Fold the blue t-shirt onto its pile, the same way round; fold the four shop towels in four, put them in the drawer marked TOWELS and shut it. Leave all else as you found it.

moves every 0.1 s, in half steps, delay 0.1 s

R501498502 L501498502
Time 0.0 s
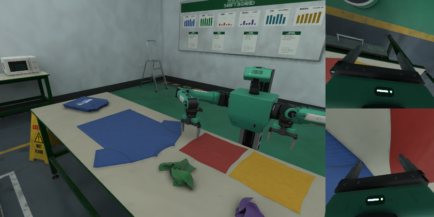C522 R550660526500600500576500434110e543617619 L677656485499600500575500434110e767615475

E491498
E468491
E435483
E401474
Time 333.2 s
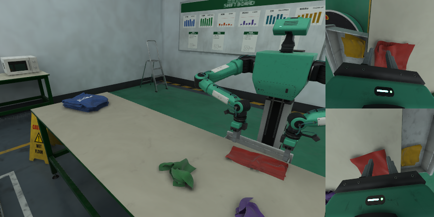C522 R614651492500600500570500572040e573580574 L668656454500600500431500427041e750570429

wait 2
R501502501500498500500 L500502503
R503508503 L500506503499498501500
R507516504499498501500 L501510504
R507520504499498501500 L500512506499496501500
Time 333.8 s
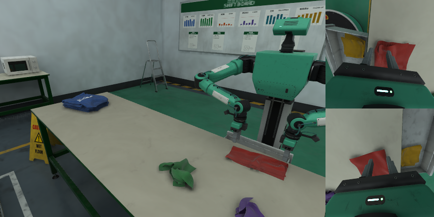C522 R614653492500600499569501573040e573581574 L668658454500600499432499427041e750571429

R507520504499496501500 L500512506499496501500
R507520504499496501500 L500512506499496501500
R508520506499496501500 L500514506499496501500
R507522504499496501500 L500514506
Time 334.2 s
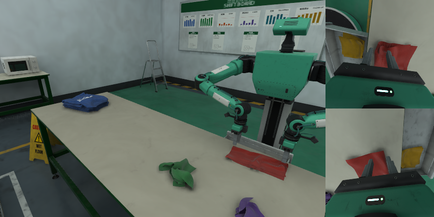C522 R616658493499600499567502575040e574583574 L667661455499600498434498425041e750573429

R508520503 L500514506499496501500e490506501
R508520503499496501500 L500514506e490506501
R507520504 L500514506499496501500e490504501
R508522506499496501503 L500514506e491510503
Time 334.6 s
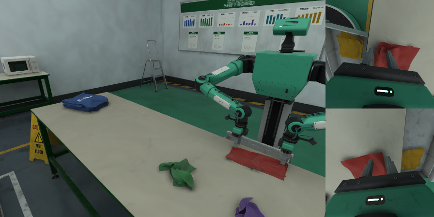C522 R617662493498600498565503576040e575586574 L667664455498600498436497424041e749574429

R508520506 L500510506499498501500e491510503
R507516504499498501500 L500510506499498501500
R504510502 L500508506499498501500
R504508502499498499500 L501506504
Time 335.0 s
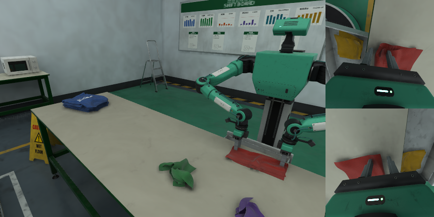C522 R618666493497600497563504577043e575588574 L667667456497600497437496422041e748576429

L500502503500498500500
hold
hold
hold
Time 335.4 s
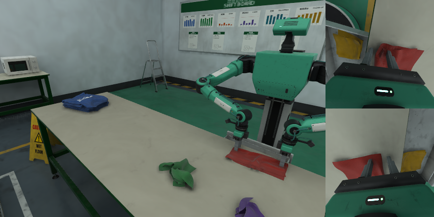C522 R619667493498600497563504578043e575588574 L667668456497600497438496422041e748576430

L501502501
L501504501
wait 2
R500502500500500500493 L500502500499500499495
R497500497499500501487 L497502497499500499489
R496500498 L496502496500500500500
R494500497499500501492 L496502496499500501493
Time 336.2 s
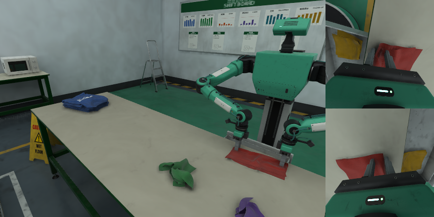C522 R618666493497600496563505578030e576588574 L666668456498600496438495422030e747576430

R494500497 L497502494
R496500496499500501495 L499502496497500503494
R496500496497500503500 L497502494497500503500
R496500496496500504493 L496502496496500504494
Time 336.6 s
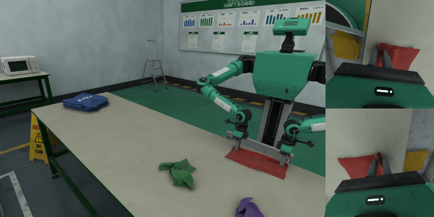C522 R617666492496600495563507578017e576588573 L666668455496600494438493422017e748576430

R496500496494500506500 L496502496494500506500
R494500497491500505497e499494499 L496502496493500507495
R494500497490500507500 L496502496490500507500
R494500497489500508500 L496502496490500507500
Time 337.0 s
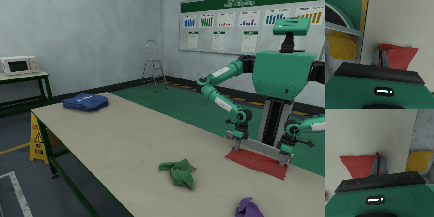C522 R616666490491599489562514577006e575587574 L665667453491599489438486422006e748576430

L497500497494500506500
hold
L500502500499500501503
hold
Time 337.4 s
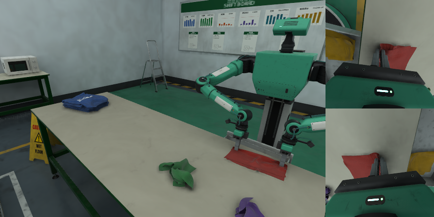C522 R616666490489598486562518577005e575587574 L664667453489598486439483423005e749577430

hold
R501498501 L501498501
hold
hold
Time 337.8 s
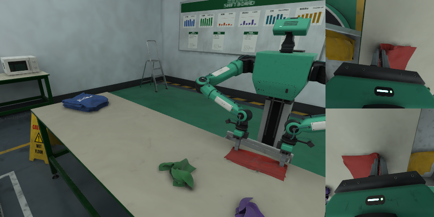C522 R616666490489598486562517576005e575587574 L664667453489598486439482423007e749577430

hold
hold
R500500503500500500495 L500498503500500500495
hold
hold
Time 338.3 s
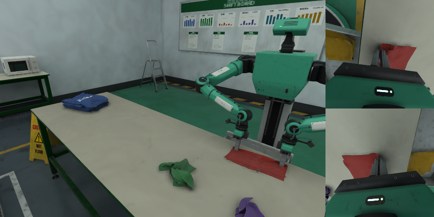C522 R616666490489598486562518576002e575587574 L664667453489598486439482423004e749577430

hold
R499486501501500499500 L499486499501500499500
R499472501503500497500 L496472496503502497500
R499456501506502494500 L494454494506502494500
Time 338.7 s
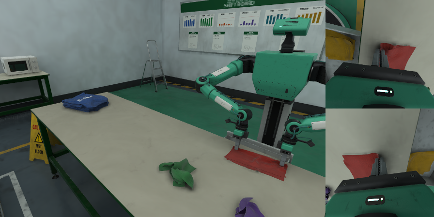C522 R616664490490599487562516577002e574586574 L664665452490599487438483423004e749575429

R500444503509502495500 L496442496507502493500
R498438504509502495500 L497436497510502493500
R500436506509502495500 L500436500510502493500
R503432509507502493500 L504432502507504493500e502466496
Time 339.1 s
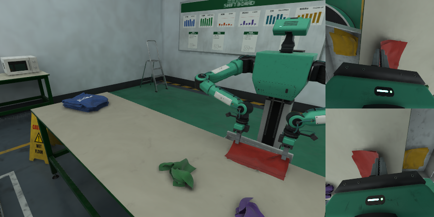C522 R616650491495600494564508576002e573580574 L663650451495600494436492423004e750569428

R504426510506504494500 L506426503506504494500e502458496
R507428513506504494500 L507426504506504494500e503464497
R510432516506504494500 L508432506506504494500e504474499
R511442517507504496500 L510444507506504494500e504478499
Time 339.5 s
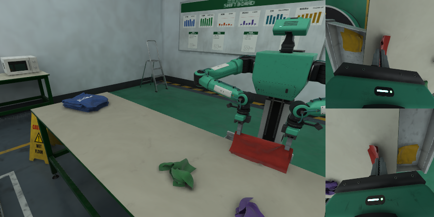C522 R617635493499600498566503575002e571573575 L665636452498600498434497425004e752561428

R515456522507504496500 L511456512506504494500
R522472529506502494500e496486504 L517470520504504493500
R529480539507502493500 L526478530504502493500
R538484552507502493500 L537486542507502493500
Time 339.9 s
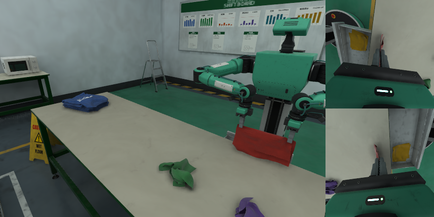C522 R623629500503600503568496574002e570570576 L669630457502600502432503426004e753558428

R545486559507504493500 L543488550507502493500
R547492558507504493500 L545490553507502493500
R544498555510502493500 L546496551509504492500
R539508549511502492500 L540508545510502490500e506500500
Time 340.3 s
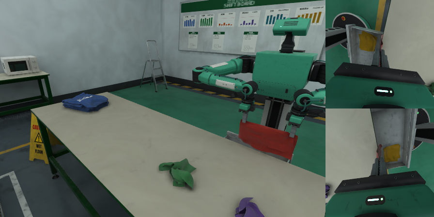C522 R631628510507600507569490572002e569571579 L677628466506600507431510428004e757559428

R534520545512500489500 L536522540510500487500e497508500
R530534537512500489500 L529534536510500487500
R525544532510500490500 L526542533512500489500
R519538523509500492500 L519536523509500492500
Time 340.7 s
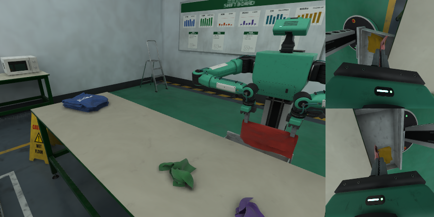C522 R637634518514598514568480571002e569577580 L683635474514598515432521429004e757562428

R514530517506500494500 L515530516506500494500
R507516510503500497500 L508516509
hold
hold
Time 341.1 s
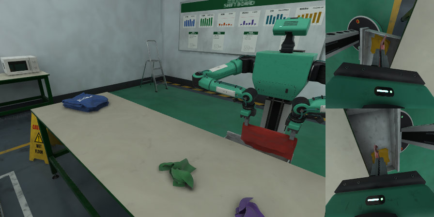C522 R639639520517597517567476570002e570580581 L685639476516597518433524430004e757564428

R500498503
hold
hold
hold
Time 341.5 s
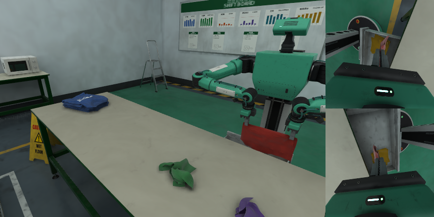C522 R639639520517597517567476570002e570580581 L685639476516597518433524430004e757564428

hold
hold
hold
hold
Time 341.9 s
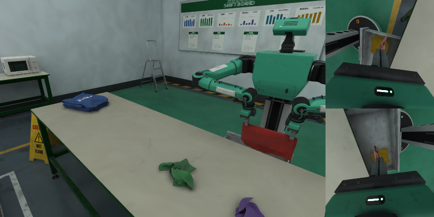C522 R639639520517597517567476570002e570580581 L685639476516597518433524430004e757564428

hold
hold
hold
hold
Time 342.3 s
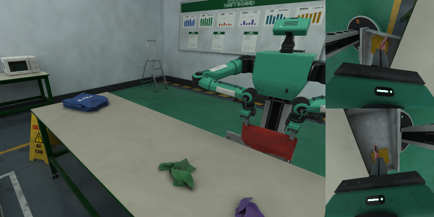C522 R639639520517597517567476570002e570580581 L685639476516597518433524430004e757564428

hold
hold
hold
hold
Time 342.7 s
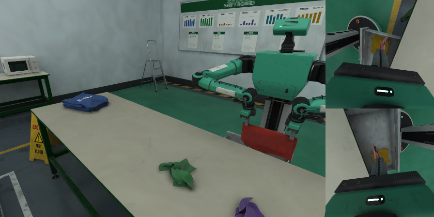C522 R639639520517597517567476570002e570580581 L685639476516597518433524430004e757564428

R493504515503500497500 L497504514503500497500
R485512528506500494500 L490512527506500494500
R478520538509500492500e489504535 L479520536507500490500
R472526540511500492500 L475526538509500489500
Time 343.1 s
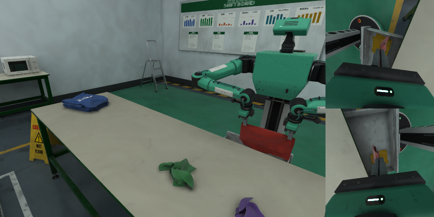C522 R637641524520596520566471569002e568580586 L683642480520596521434529431004e751567428

R477528531511500492500 L480528528512500489500
R486528514510500490500 L487526512510500490500
R483528494510500490500 L485526493510500490500e469514505
R474526478510500490500 L475526477510500490500
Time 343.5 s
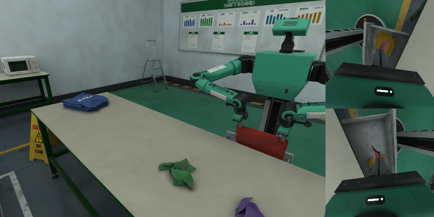C522 R632647527527592528564461566002e568583590 L678648483527592528436539434004e743571429

R465526467510500490500 L467526465510500490500
R463524461509500492500 L463524461509500492500
R464520462509500495500 L464520462509500492500
R467516465509500495500 L467516465509500492500
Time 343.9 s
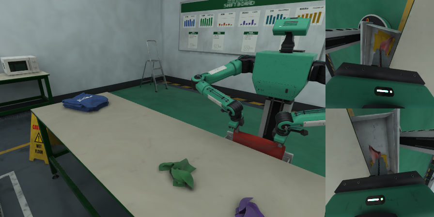C522 R624653518534587535561451563002e571586585 L670654474534587536440549437004e736575431

R468514467507500493500 L468516467507500493500
R468514467507500493500 L467514465507500493500e460510510
R465512467507500493500 L467512465507500493500e453506512
R464510465507500493500 L467510465504500493500e453512515
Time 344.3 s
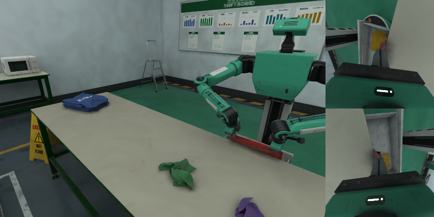C522 R616656510539583540558444560002e574589578 L663657466538583541442556440004e728577433

R464510465504500496500 L465510467503500494500e454514516
R467510465 L464510465
R465510464500498500500 L465510464501500499500
R464510465e521494458 L465510464
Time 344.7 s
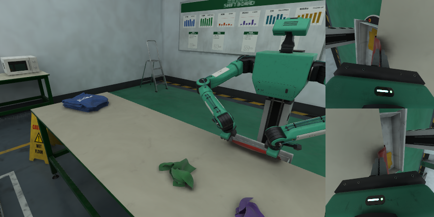C522 R610658503541581541556442559002e577589571 L656659459540581542444558441004e720580436

R464510465501500501500 L467510465
R464508462 L464508465
R465508464500500500500 L465508464500502500500
R464508465 L464508462
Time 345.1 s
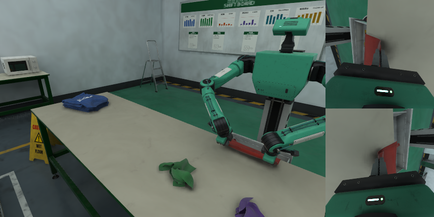C522 R601661494541581542556441558002e582589562 L647662450540581543444559442004e711582440

R464510465501500499500 L464510465501500499500
R465510464 L465510467
R470508468503500500500 L470510468502500496500
R474506473504500499500 L474508473
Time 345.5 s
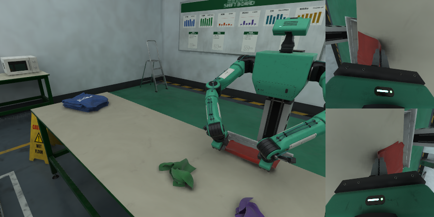C522 R594663487542580543555440557002e592590550 L640664443542580544445560442004e699585447

R478506480 L479504481501500499500
R488502487500498500510 L486502486501500499510
R494496497500498500506 L494498494500500500505
R500494503500500500507 L500494503
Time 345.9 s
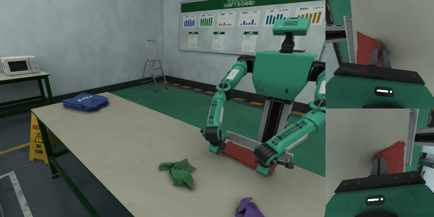C522 R590664483543578544554438557007e604590539 L636665439542579545446562443010e691587455

R504492507 L503492503
R506492506499500501508 L503492503500502500511
R501492507 L503492503
R503490506 L500492503500500500509
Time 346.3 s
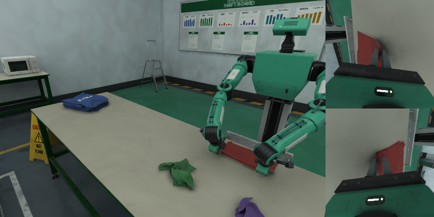C522 R590663483543579544554438557018e603589540 L636664439543579544445562444020e691587454

R497488500497500506500 L497490497496500504500
R492486494491500511506 L492486491490500510505e503480489
R489478491484500515500 L489478486483500514500
R487472490478500518505 L488472487480500519504
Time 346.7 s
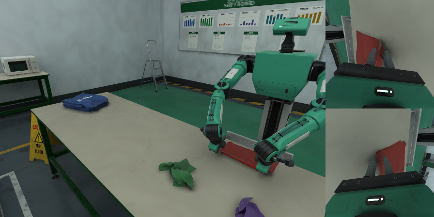C522 R588660480536586538559448562029e596587545 L634661436537585537441552439029e694582450

R490466493477500519500e440466547 L492464491478498521500
R496460496478500521503 L497460494478498521504
R499458499480500519500 L499458499480500519500
R500460500483500517500 L499460499484500518500
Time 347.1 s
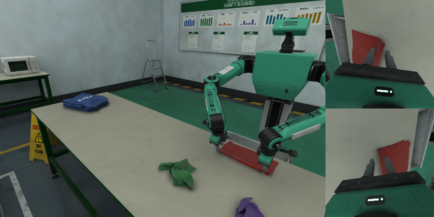C522 R586652479522595523565468568032e583579556 L633653435523595523434533432033e706573440

R500466500486500511500 L500466500487500515500
R500474500489500508500 L500474500490500510500
L501486501
R500494503499500501503 L501494501499500501500
